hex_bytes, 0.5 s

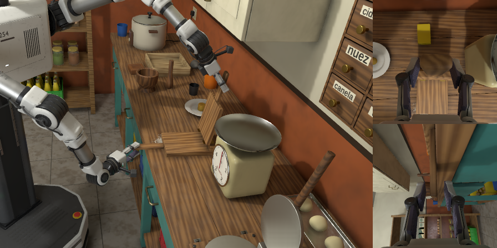R -122 910 1184, 55 0 84, 0 100 0, 32. L 212 613 1268, 58 81 12, 20 -1 -98, 52. Camera 1754, 6 54 84, 99 -10 0

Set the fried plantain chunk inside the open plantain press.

7FF800800800800800AB57777DF7178088037F0754
